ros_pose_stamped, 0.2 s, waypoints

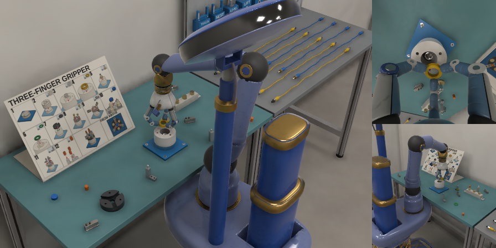R 342 -13 92, 2 0 -100, 100 1 2, 30, tips 0 -24 132, 19 11 132, -20 12 133. Base. Camera -679 967 1170, 54 -58 -61, -73 -68 1
pose: {position: {x: 0.3423, y: -0.0125, z: 0.0915}, orientation: {x: 0.705, y: 0.709, z: 0.009, w: 0.007}}
gripper: {position: 0.0300}
thumb: {thumb_x: 0.0000, thumb_y: -0.0241, thumb_z: 0.1321}
index: {index_x: 0.0189, index_y: 0.0110, index_z: 0.1324}
middle: {middle_x: -0.0199, middle_y: 0.0115, middle_z: 0.1325}
base: {forward: 0.0000, left: 0.0000, turn_left: 0.000}

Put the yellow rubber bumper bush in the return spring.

pose: {position: {x: 0.3270, y: -0.0050, z: 0.0835}, orientation: {x: 0.706, y: 0.708, z: 0.005, w: 0.000}}
gripper: {position: 0.0157}
thumb: {thumb_x: 0.0000, thumb_y: -0.0222, thumb_z: 0.1317}
index: {index_x: 0.0168, index_y: 0.0097, index_z: 0.1310}
middle: {middle_x: -0.0168, middle_y: 0.0097, middle_z: 0.1307}
base: {forward: 0.0004, left: 0.0002, turn_left: 0.000}
